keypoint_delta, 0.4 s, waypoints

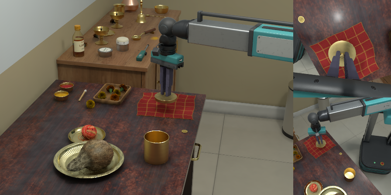R 88 803 1774, 0 100 -1, -76 0 66, 14. Camera 885, 1 42 91, 100 -1 0

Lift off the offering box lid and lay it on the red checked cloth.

R507544550489500511509500493
